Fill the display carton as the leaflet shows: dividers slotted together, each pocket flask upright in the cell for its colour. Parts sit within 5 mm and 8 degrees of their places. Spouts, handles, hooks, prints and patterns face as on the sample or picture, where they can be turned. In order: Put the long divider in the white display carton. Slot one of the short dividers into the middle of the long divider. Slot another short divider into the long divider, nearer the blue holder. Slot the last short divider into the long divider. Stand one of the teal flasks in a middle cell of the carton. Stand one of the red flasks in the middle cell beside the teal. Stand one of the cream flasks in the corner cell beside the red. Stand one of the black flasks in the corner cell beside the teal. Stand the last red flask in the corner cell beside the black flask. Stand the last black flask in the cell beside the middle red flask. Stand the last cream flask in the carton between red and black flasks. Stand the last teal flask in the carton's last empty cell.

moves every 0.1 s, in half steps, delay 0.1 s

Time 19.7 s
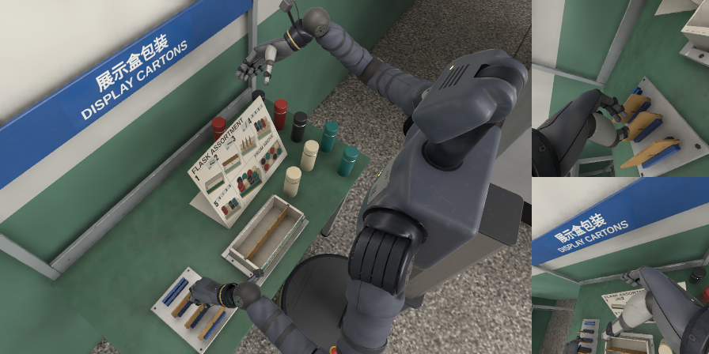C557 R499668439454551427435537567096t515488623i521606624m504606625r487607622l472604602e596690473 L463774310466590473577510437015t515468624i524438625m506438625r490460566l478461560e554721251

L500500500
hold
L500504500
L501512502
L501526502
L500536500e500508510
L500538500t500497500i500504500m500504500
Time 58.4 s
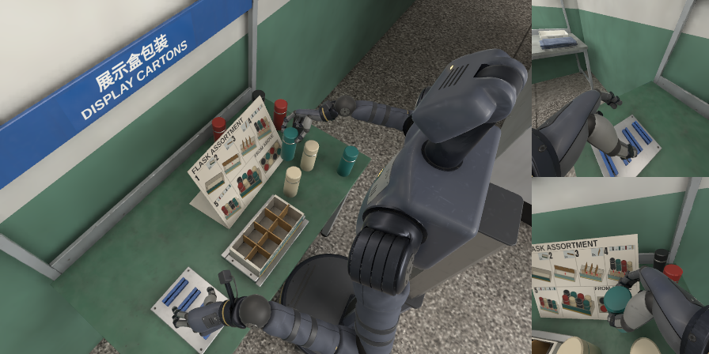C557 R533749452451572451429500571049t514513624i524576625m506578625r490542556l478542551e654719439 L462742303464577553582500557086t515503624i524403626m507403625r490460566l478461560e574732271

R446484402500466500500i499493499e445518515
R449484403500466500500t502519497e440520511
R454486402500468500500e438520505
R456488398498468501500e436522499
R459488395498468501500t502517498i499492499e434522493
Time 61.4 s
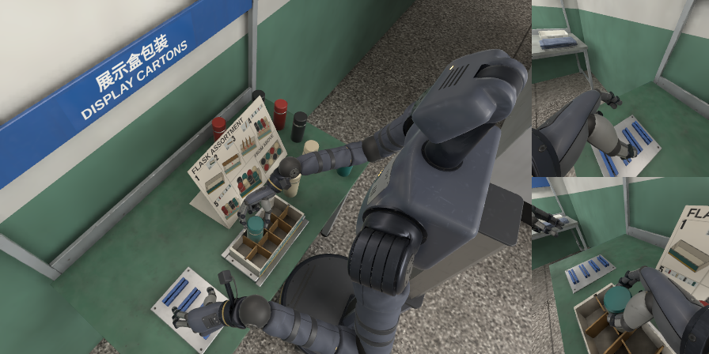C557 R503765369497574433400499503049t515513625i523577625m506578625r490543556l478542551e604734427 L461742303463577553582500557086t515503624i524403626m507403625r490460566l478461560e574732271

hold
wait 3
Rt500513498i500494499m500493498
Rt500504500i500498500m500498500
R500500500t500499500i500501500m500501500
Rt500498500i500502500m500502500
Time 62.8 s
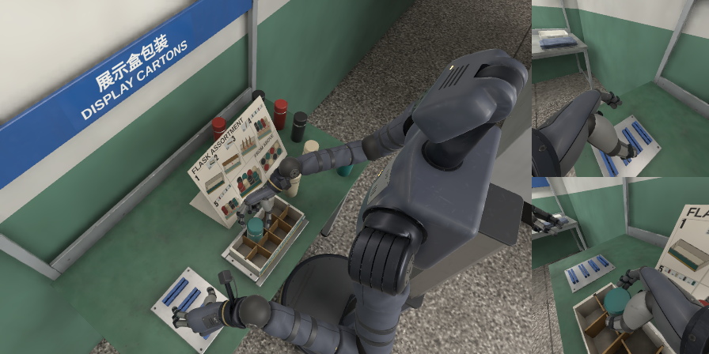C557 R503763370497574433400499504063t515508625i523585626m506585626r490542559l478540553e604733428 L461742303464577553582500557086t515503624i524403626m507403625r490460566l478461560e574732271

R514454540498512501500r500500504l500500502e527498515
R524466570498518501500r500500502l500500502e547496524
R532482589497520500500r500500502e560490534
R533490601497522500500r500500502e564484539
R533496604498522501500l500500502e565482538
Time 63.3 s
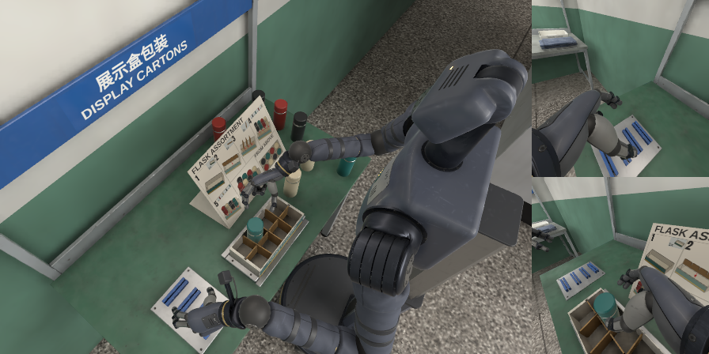C557 R507753383488573433401499516068t515505625i523588626m506589626r490541564l478539557e613732434 L461742303464577553582500557086t515503624i524403626m507403625r490460566l478461560e574732271

R532498602500522500500e563480535
R532498602500524500500
R530500603498526501500r500499500l501500501
R532502602498526501500
R532502602498526501500e552474518
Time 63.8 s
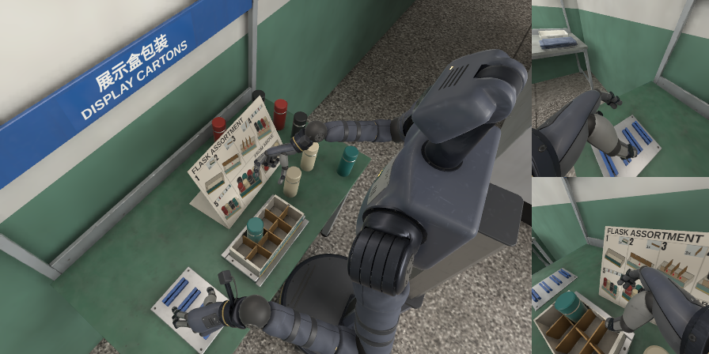C557 R515752411473573437408499538068t515505625i523588626m506589626r490541566l478539559e630726443 L461742303464577553582500557086t515503624i524403626m507403625r490460566l478461560e574732271

R529502602498526501500e548476513
R529504602500526500500e543478510
R527502603500528500500
R527502603497530500500
R527502603497530500500
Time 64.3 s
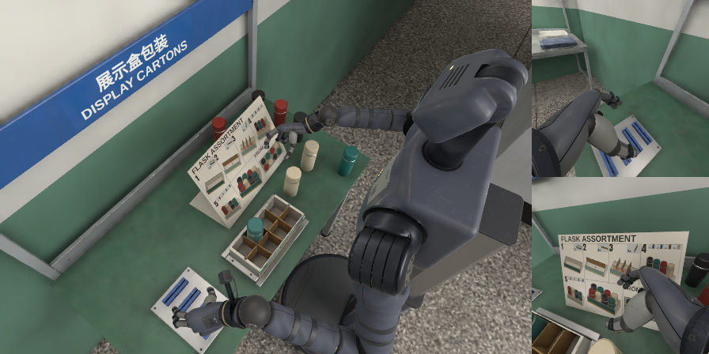C557 R522752440457572445420498560068t515505625i523588626m506589626r490540566l479539560e643719447 L461742303464577553582500557086t515503624i524403626m507403625r490460566l478461560e574732271

R524500603500530500500
R522500602500530500500
R520502604498530501500e507504492
R516504605498530501500e495510491
R512506603500530500500e486510495
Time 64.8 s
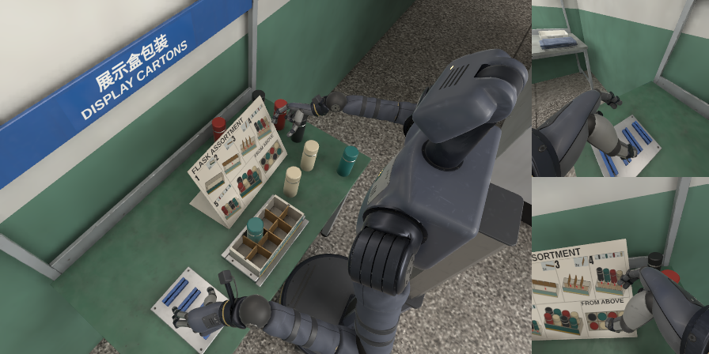C557 R528752468443570457439499580068t515505625i523588626m506589626r490540566l479539560e648716448 L462742303464577553582500557086t515503624i524403626m507403625r490460566l478461560e574732271

R506506605500530500500
R503508604500530500500
R501512598500526500500
R499516590500520500500
R499516570501514502500
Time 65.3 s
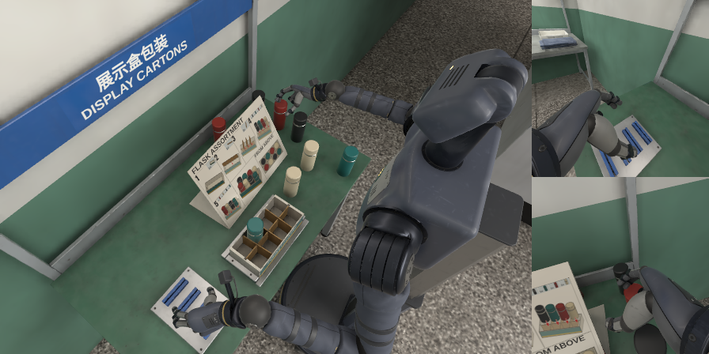C557 R530754497434570473462500593068t515505625i523588626m506589626r490540566l479539560e642718449 L462742303463577553582500557086t515503624i524403626m507403625r490460566l478461560e574732271

R500512546501510502500
R500506520
hold
hold
hold
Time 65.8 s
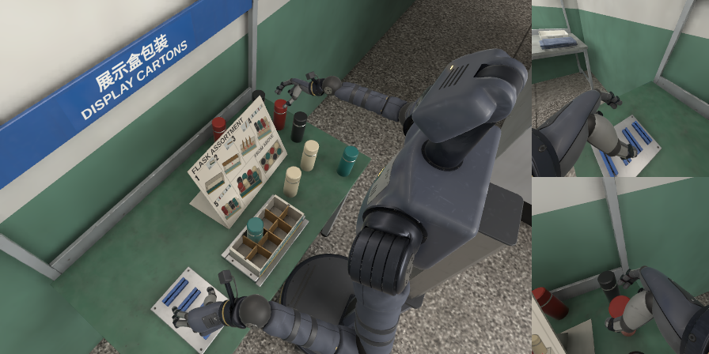C557 R530757508431569478469500595068t515505625i523588626m506589626r490540566l479539560e638718451 L462742303463577553582500557086t515503624i524403626m507403625r490460566l478461560e574732271

hold
R500512500
R500522500
R500534500
R500542500t500503500i500497500m500496500
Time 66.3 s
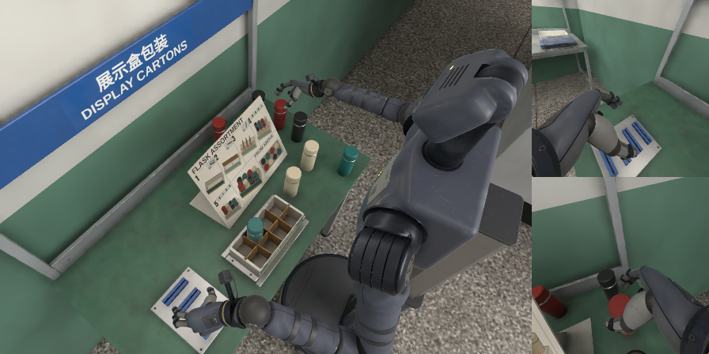C557 R530759508431569478469500595068t515505625i523588626m506589626r490540566l479539560e637718451 L462742303463577553582500557086t515503624i524403626m507403625r490460566l478461560e574732271

R500540500t500511500i500489500m500488500
R500526500i500489500
R500514500t500502500i500499500m500499500e492508493
Rt500507499i500500499m500498499r500501499l500500498
Rt500515498i499496499m500494498r500500497
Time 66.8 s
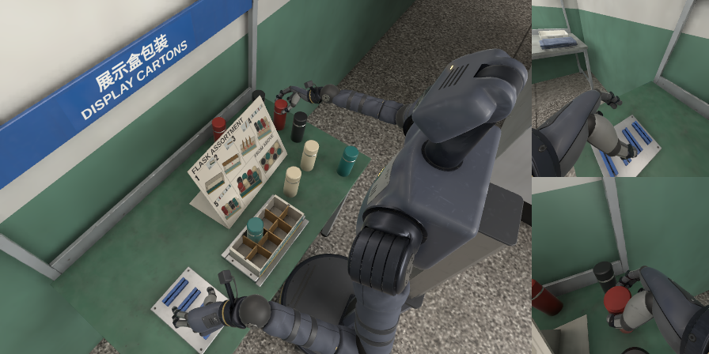C557 R530767508431569478469500595053t516512625i524579626m506580626r490540566l479539560e635720450 L462742303463577553582500557086t515503624i524403626m507403625r490460566l478461560e574732271

Rt501518497i499492499m500491498l500500497
Rr500500497
R500496500t501520497i500489499m500487498r500500497l501501497
R499484498r500500497
R499466496500496500500r500500497l501501498
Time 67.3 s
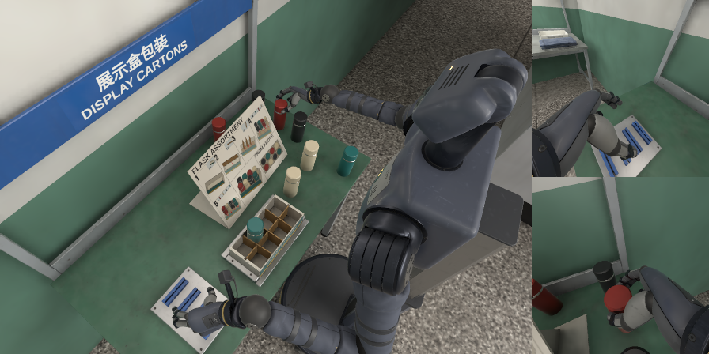C557 R530767508431569478470500595049t516515624i524579625m507580625r490540561l479540555e635720450 L461742303463577553582500557086t515503624i524403626m507403625r490460566l478461560e574732271

R498444481500490500500r500500497l500500498
R496426462500486500500
R500420444500482500500i499491499m499489497r499501498l500500498
R507422431500478500500
R514428423500476500500e548464513
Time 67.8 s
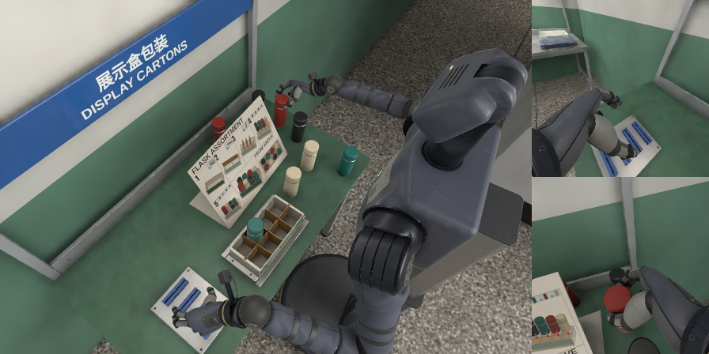C557 R529751498435570471459500591049t516514624i524578625m506579625r490540558l479540552e641715453 L461742303463577553582500557086t515503624i524403626m507403625r490460566l478461560e574732271

R521436420498474501500r500501499l500501499e549462510
R519448414498472501500
R513460406500470500500
R502476402500470500500t501520497i499492499r500501499
R491488398500472500500
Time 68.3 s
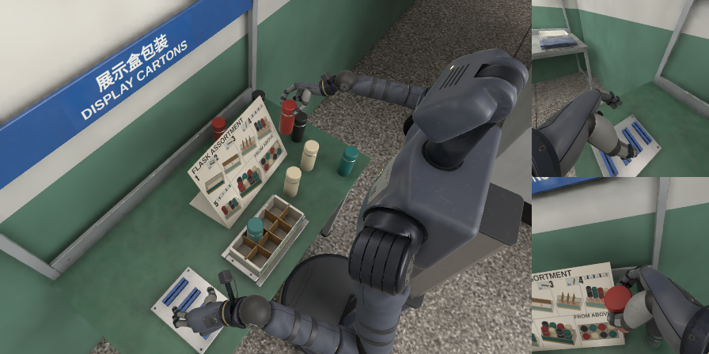C557 R534736474444570456438499578049t516514624i524578625m506579625r490541557l478541551e653706455 L462742303463577553582500557086t515503624i524403626m507403625r490460566l478461560e574732271

R480498399498472501500
R472504400497472500500
R466508402500472500500e465530494
R465510403500474500500
R464512402500476500500
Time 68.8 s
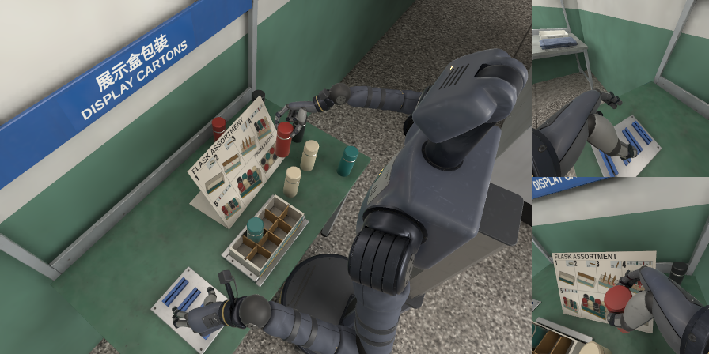C557 R528737447457570443420500560049t516514624i524578625m506579625r490542556l478541551e650709455 L462742303463577553582500557086t515503624i524403626m507403625r490460566l478461560e574732271

R464512402500476500500
R468512401498476501500
R472510400498476501500e453538476
R477510399500478500500
R478508398500480500500
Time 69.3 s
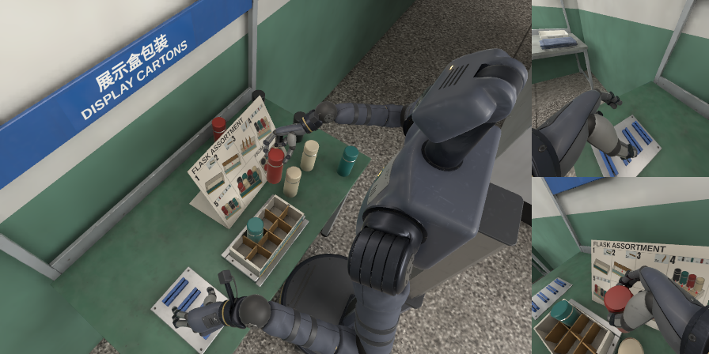C557 R519741419471569434408500540049t516514624i523578625m506579625r490542556l478541551e637719451 L461742303463577553582500557086t515503624i524403626m507403625r490460566l478461560e574732271

R481508398500482500500
R484508398500482500500
R486506401500484500500e460534458
R488504410500488500500e464532454
R493504432500492500500e474522464
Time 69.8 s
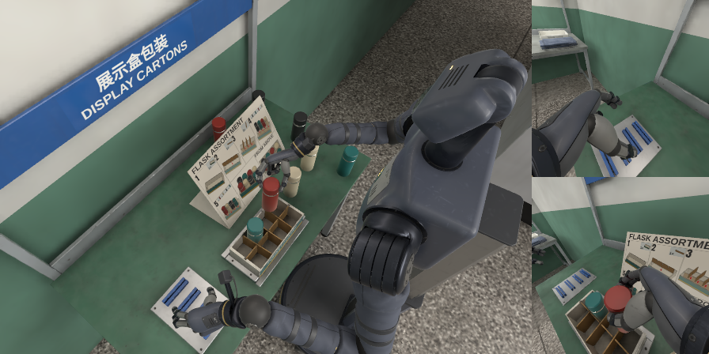C557 R515743392482570430403500525049t516514624i523578625m506579625r490542556l478541551e625728441 L461742303464577553582500557086t515503624i524403626m507403625r490460566l478461560e574732271

R495502455500494500500e484512477
R498506478
R499508496
hold
hold
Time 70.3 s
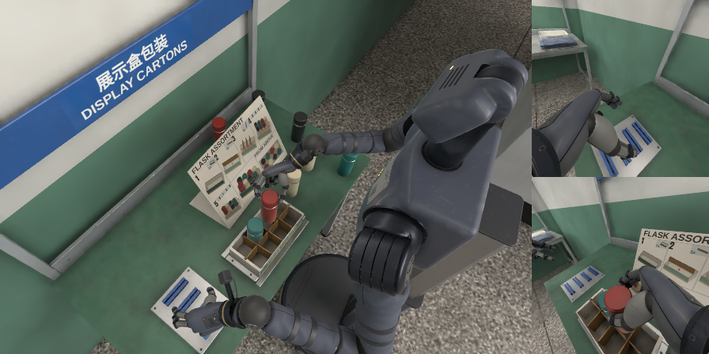C557 R514745384485570430402500521049t516514624i523578625m506579625r490542556l478541551e621731435 L461742303463577553582500557086t515503624i524403626m507403625r490460566l478461560e574732271

hold
R495510497
R491522495503500500500
R493534495504500502500
R499540496504500502500
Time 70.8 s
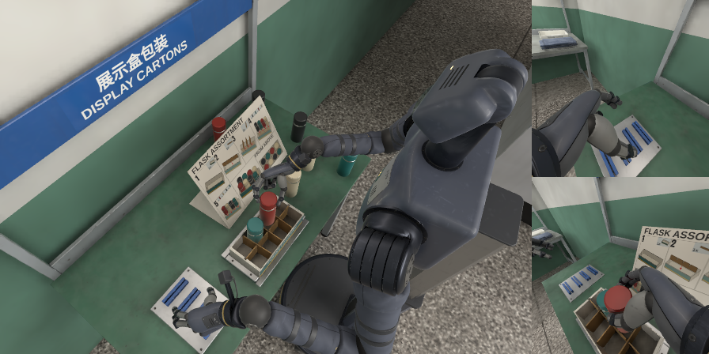C557 R513748383484570431402500521049t516514624i524578625m506579625r490542556l478541551e620732434 L461742303464577553582500557086t515503624i524403626m507403625r490460566l478461560e574732271

R502552496
R500560500
R501560502
R501552502e505504491
R500536500
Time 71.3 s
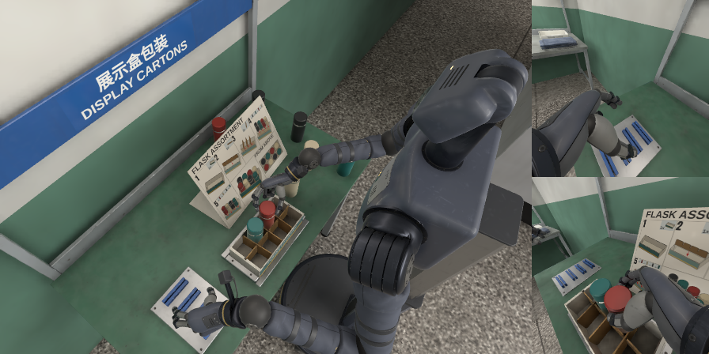C557 R513763383484571432402499521049t516514624i523578625m506579625r490542556l478541551e622732433 L461742303464577553582500557086t515503624i524403626m507403625r490460566l478461560e574732271

R500522500
R500510500
Rt500520497i499491499m501490498r500501500
hold
hold
Rt499510499i499496500m500495499
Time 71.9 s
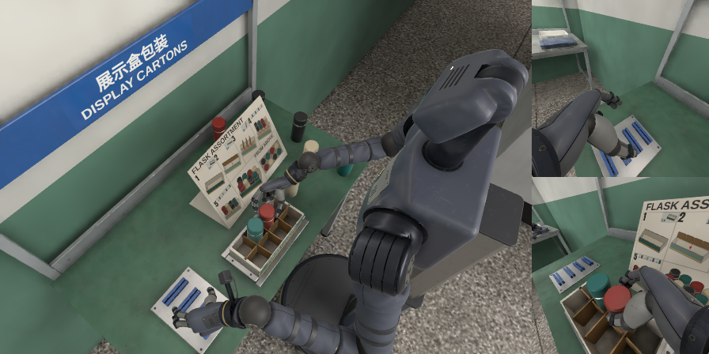C557 R513767382484571432402499521049t516514625i524578625m507579625r490543556l478541551e622733432 L462742303463577553582500557086t515503624i524403626m507403625r490460566l478461560e574732271

Rt499500500i499500500m499500500r500499500
Rt500499500i500501500m499501500
Rt500498500i500503500m500503500
Rt500497500i500504500m500504500
R502496499t500494500i500506500m500506500r500499502l500499501
R502482499t499496500m500504500r500497503l500499504
R500464500t499497500i500504500m500503500r500499506l500499503
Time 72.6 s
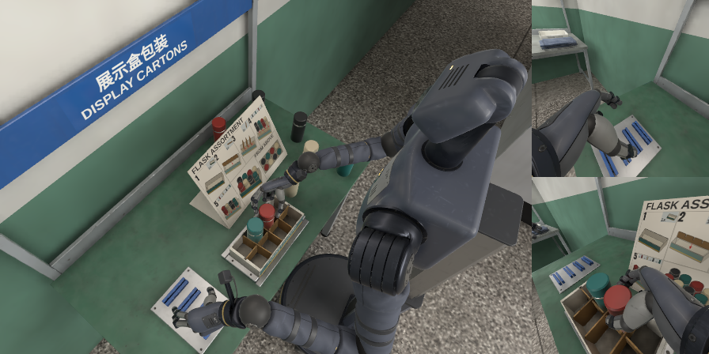C557 R513767382484571432402499521061t516508625i523584625m506585625r490541557l478541552e622733432 L461742303464577553582500557086t515503624i524403626m507403625r490460566l478461560e574732271

R501448504t499497500i500503500m500503500l501499505
R506438511500502500500m500502500r500500503l501499504
R518450529502506499500t500499500r500500502l501499504
R534472550502510499500r500500502l500500502e543486520
R548494571502514499500r500500502e567478527
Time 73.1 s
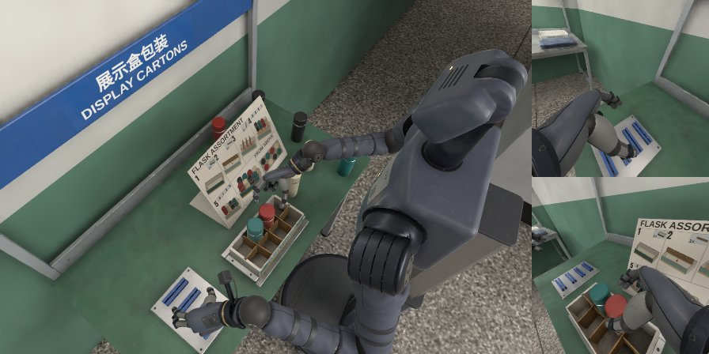C557 R515754387482572433403499525068t515505625i524588625m506588625r491540563l479539559e624731435 L461742303464577553582500557086t515503624i524403626m507403625r490460566l478461560e574732271

R558508584502516499500r500500502l500500501e579466532
R560512590502518499500e581458533
R559512591502518499500e579454532
R556512588502518499500
R552508579502516499500
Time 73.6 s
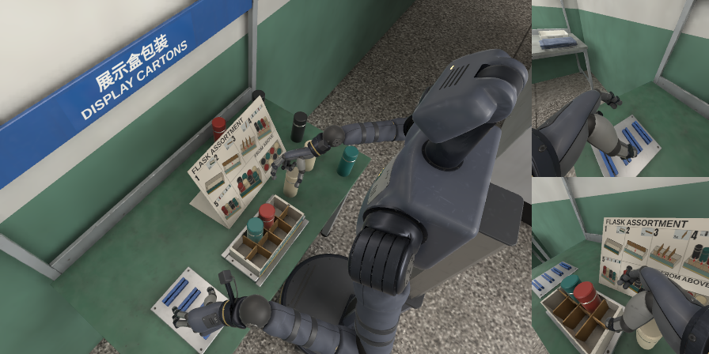C557 R531756410473573438408500540068t515505625i524588625m506588625r491540566l479539560e644722443 L462742303464577553582500557086t515503624i524403626m507403625r490460566l478461560e574732271

R540506560502510499500
R526504540502504499500
R513504520
hold
hold
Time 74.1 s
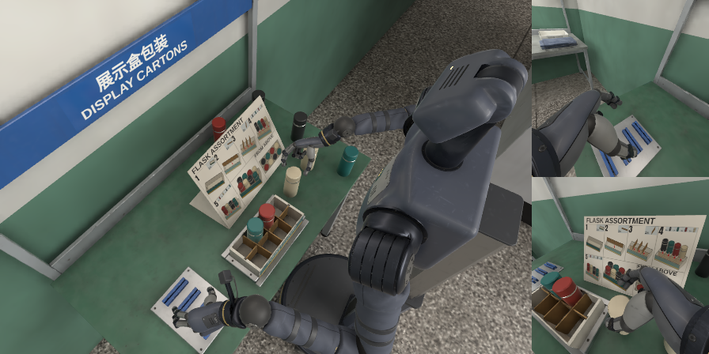C557 R538757422469574440411500546068t515505625i524588625m506588625r491540566l479539560e654712449 L462742303463577553582500557086t515503624i524403626m507403625r490460566l478461560e574732271

hold
R500508500
R500520500
R500534500
R502544499t500503500i500496500m500496500
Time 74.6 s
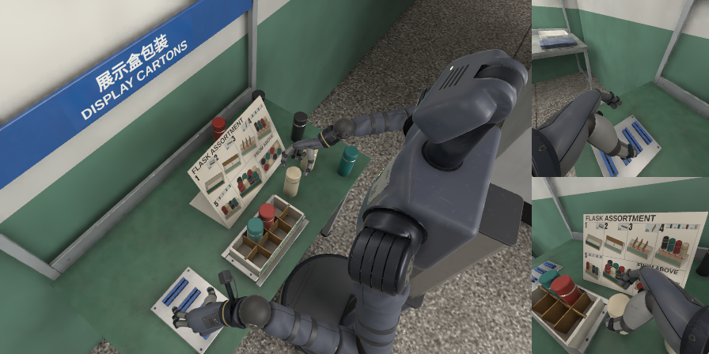C557 R538760422469574440411500545068t515505625i524588625m506588625r491540566l479539560e654712449 L462742303463577553582500557086t515503624i524403626m507403625r490460566l478461560e574732271

R500538500t500511500i500488500m500488500
R499526498i500489500
R500514500t500502500i500499500m500499500
Rt500507499i500499500m500498499r500500499l500500498
Rt500515498i499495499m500494498r500500497
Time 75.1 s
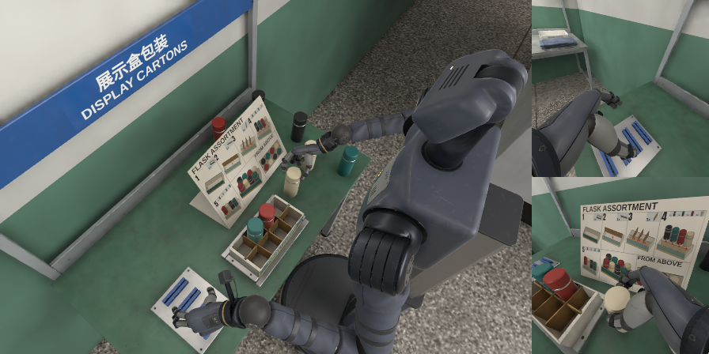C557 R538767422469574440411500545054t516512625i524580626m506581626r491540566l479539560e652714448 L462742303463577553582500557086t515503624i524403626m507403625r490460566l478461560e574732271

Rt500519497i499491499m500491498l501500497
Rt500517498r500500497
R500496500t501520497i499488499m500488498r500500497l501501497
R500486500
R499472498r499500497l500500498
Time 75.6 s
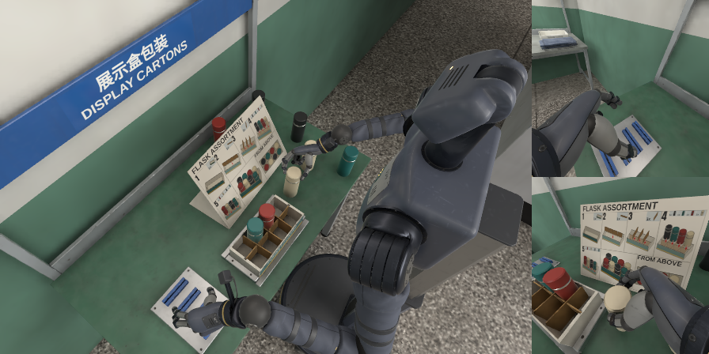C557 R538767422470574440411500545050t515514624i523578626m506579625r491540561l479540555e653714448 L461742303464577553582500557086t515503624i524403626m507403625r490460566l478461560e574732271

R495450491500496500500i499490498r499500497l500500498
R490432480500492500500
R480422468500486500500r500501498l500501498
R473424455500482500500e461510512
R466438440500480500500
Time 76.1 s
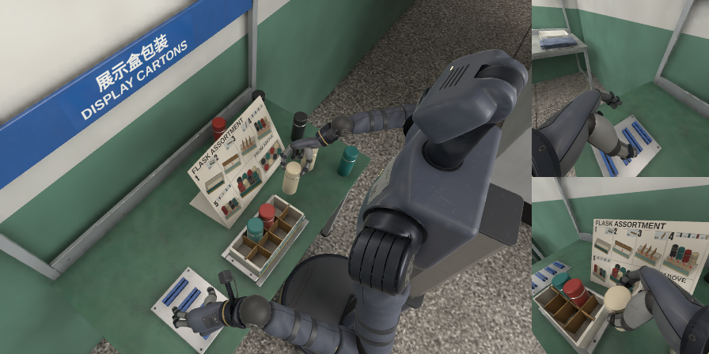C557 R535751417474574438408500539050t515514625i523578625m506579625r490540558l479540552e651712451 L462742303463577553582500557086t515503624i524403626m507403625r490460566l478461560e574732271

R461454431500478500500r500501499l500501499
R459474431500480500500
R461492434498484501500
R469500448498490501500r500502499
R480500468500496500500
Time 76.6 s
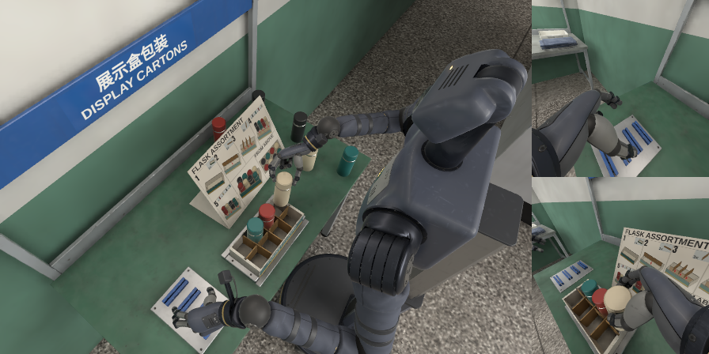C557 R526744399485574435403500522050t515514625i523578625m506579625r490541556l478542551e634721449 L461742303464577553582500557086t515503624i524403626m507403625r490460566l478461560e574732271

R490504485
R499508496
hold
R501502502
hold
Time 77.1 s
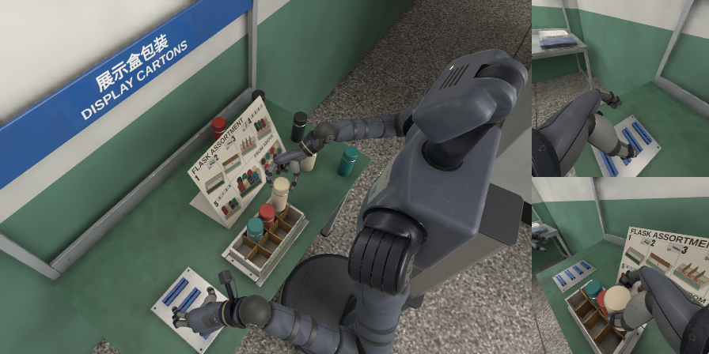C557 R524745396485574435402500522050t515514625i523578625m506579625r490543556l478542551e631724446 L462742303463577553582500557086t515503624i524403626m507403625r490460566l478461560e574732271

hold
R496510498502500499500
R492522496
R492532496504500499500
R495540497504500499500
R500552497e505510483
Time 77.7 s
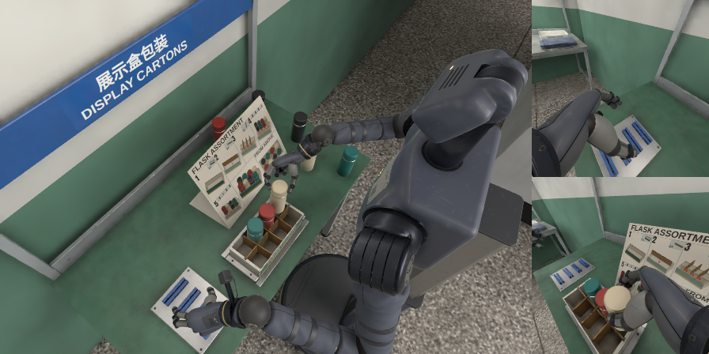C557 R523749396486576436402500522050t515514625i523578625m506579625r490543556l478542551e629725445 L461742303464577553582500557086t515503624i524403626m507403625r490460566l478461560e574732271

R502560499e509508483
R502558499e505506486
R500550500e503504490
R500536500e501504494
R501522502e500502497
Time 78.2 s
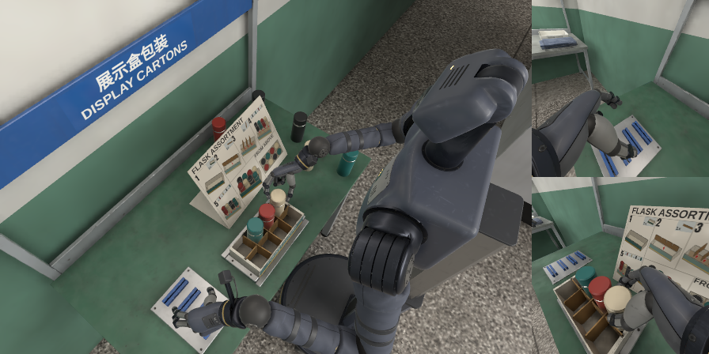C557 R522764395486576436402501521050t515514625i523578625m506579625r490543556l478542551e631727442 L462742303463577553582500557086t515503624i524403626m507403625r490460566l478461560e574732271

R501510502
hold
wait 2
Rt501516497i500493499m499492498
Rt500505500i500498500m500497500
R500500500t500499500i500501500m500501500
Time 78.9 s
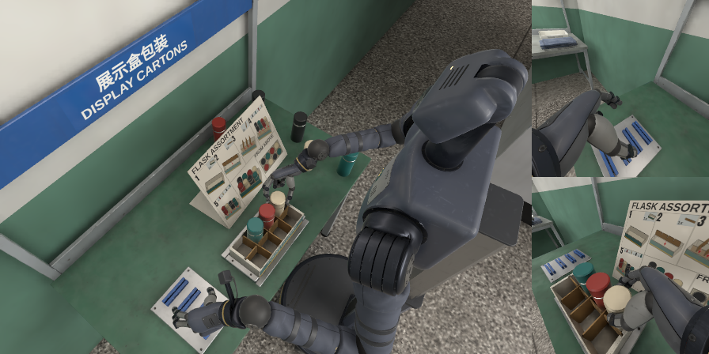C557 R522767395486576437402500522050t516513624i524578625m506579625r490543556l478542551e631727441 L461742303463577553582500557086t515503624i524403626m507403625r490460566l478461560e574732271

Rt500498500i499502500m500502500
Rt500497500i499503500m500503500
R500498500t500496500i500504500m500504500
R500484500t499496500i500505500m500504500r500498504l500499501
R501464502t499497500i500504500m500504500r500499504l501498505
R502448506500502500500t499496500i500505500m500504500r500498507l500499504
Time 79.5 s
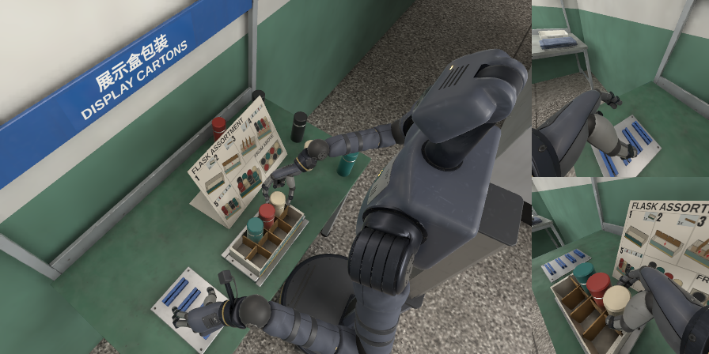C557 R522765395486576437402501522060t516509625i524584625m506584625r490542557l478541551e631727441 L461742303464577553582500557086t515503624i524403626m507403625r490460566l478461560e574732271

R504442515502506499500t500497500i500503500l500499502
R513454543502510499500r499500503l500500502
R524470576503514498500r500500502e539470530
R530484596503518498500r500500502
R533492604503520498500l500500502
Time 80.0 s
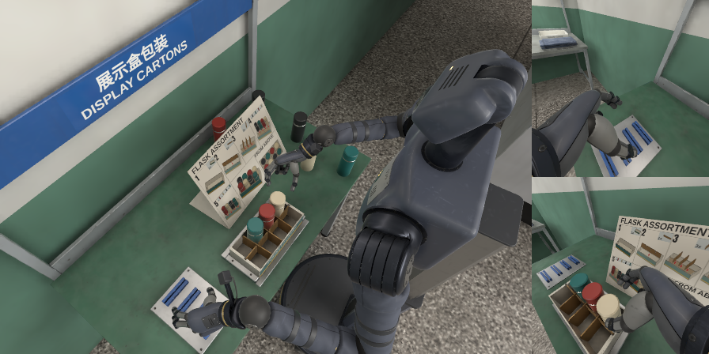C557 R525753405483577439404501529068t515505625i524588625m506588625r490541564l478540557e635722446 L461742302464577553582500557086t515503624i524403626m507403625r490460566l478461560e574732271

R533498607503520498500r500500502
R531502605503520498500r500500501
R531504605505522496500l501500501e543458520
R531506605505524496500e540462515
R531506605506526498500
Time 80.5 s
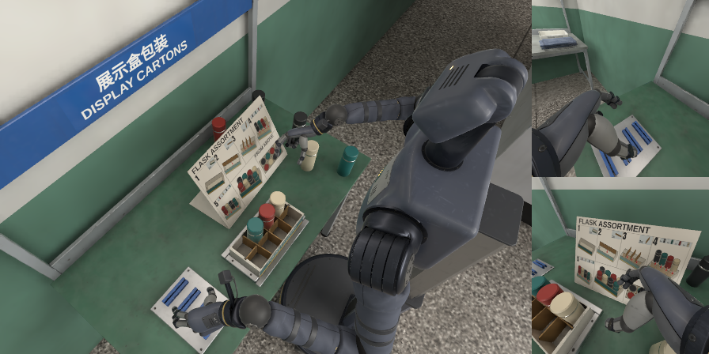C557 R533753433473580446412502547068t515505625i524588625m506588625r490540566l478540559e648710455 L461742303464577553582500557086t515503624i524403626m507403625r490460566l478461560e574732271

R530506606508526497500l500499501
R529506605506526495500
R529506605505528496500
R529504605505530496500
R529504605506530495500e512498493
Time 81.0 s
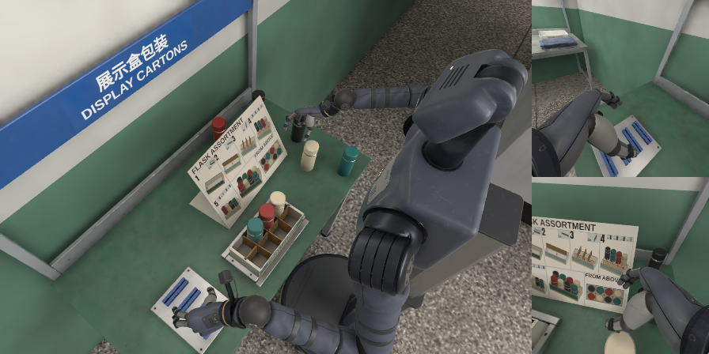C557 R541754462464583458426502567068t515505625i524588625m506588625r490540566l479539560e656700458 L462742303463577553582500557086t515503624i524403626m507403625r490460566l478461560e574732271

R528506600508528497500e508504491
R526510591508526497500
R521510570505520496500
R515512545503512498500
R507508522
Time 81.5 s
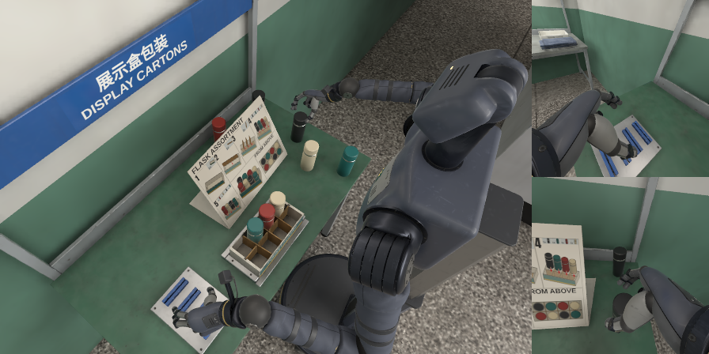C557 R548756488458586471444500583068t515505625i524588625m506588625r490540566l479539560e658700458 L462742303463577553582500557086t515503624i524403626m507403625r490460566l478461560e574732271

hold
hold
hold
hold
R500508500
R500518500
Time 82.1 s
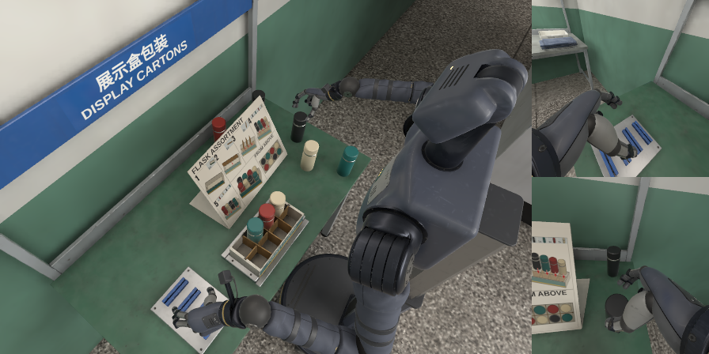C557 R549757491458587473446500584068t515505625i524588625m506588625r490540566l479539560e657700458 L462742303463577553582500557086t515503624i524403626m507403625r490460566l478461560e574732271

R499532498
R499540498t500503500i500495500m500496500
R500536500t500511500i500488500m500488500
R500524500t500511500m500489500
R502512499t500509500i500495500m500495500
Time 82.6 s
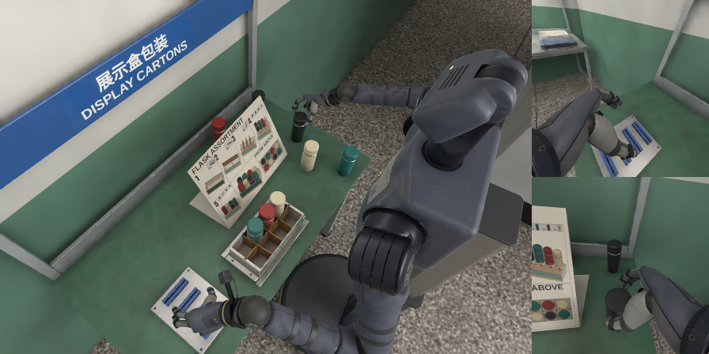C557 R549765491458587473446500584059t515509625i524582625m506583625r490540566l479539560e656703456 L462742303464577553582500557086t515503624i524403626m507403625r490460566l478461560e574732271

R502504499t500501500
Rt500509499i500496500m500495499r500500498l500501498
Rt500516498i499491499m500491498r500500497l501500497
Rt500519497i499490499m500490498l501501497
R500498500t500521496i499489498m499488497r500500497l501501497
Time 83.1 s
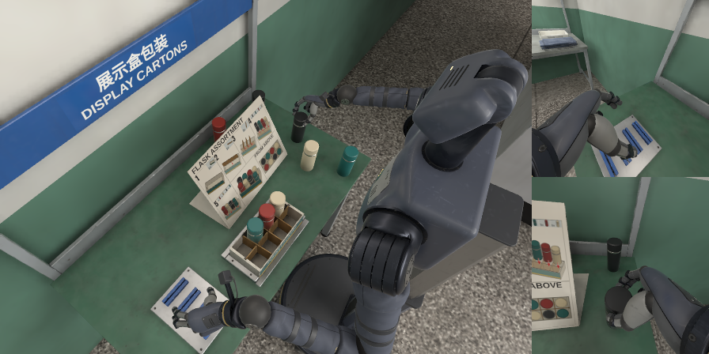C557 R549767491458587473446500584050t516513625i524577625m507579625r490540564l479539558e655704456 L462742303463577553582500557086t515503624i524403626m507403625r490460566l478461560e574732271

R499484498i499489498r500500497
R497468492500496500500r500500497l500500498
R490452467500490500500r500500497l500500498
R482446438500484500500
R472452415500480500500t502520497r500501497l500501498
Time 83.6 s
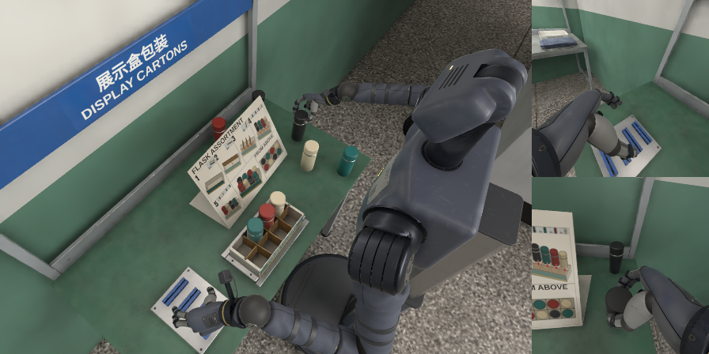C557 R548761488459587472443500582049t514514624i524576625m506578625r490540560l479540554e657701457 L461742303463577553582500557086t515503624i524403626m507403625r490460566l478461560e574732271

R464464406500480500500e491514495
R456474402498480501500e480530490
R450478404498478501500i499491499r499501499l500501498e469534493
R447482407500478500500
R446484405500478500500t502519497m500490498r499501499
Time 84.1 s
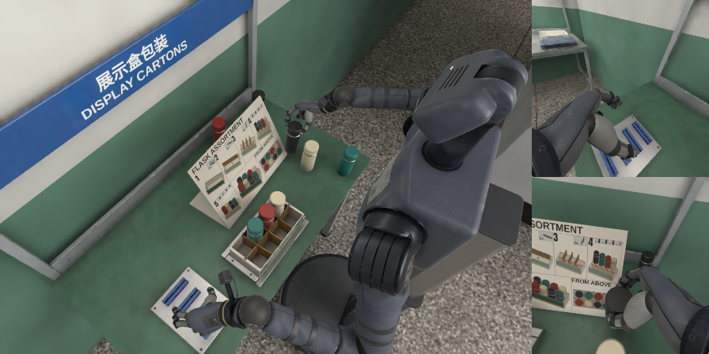C557 R538752463465587464429500570049t515514624i524576625m506578625r490541557l478541552e653705456 L462742303463577553582500557086t515503624i524403626m507403625r490460566l478461560e574732271

R444486406500478500500r500501499
R443488408500478500500
R440490407498478501500t502518498e430546481
R439490408498480501500e425544475
R439492408500480500500e420538476
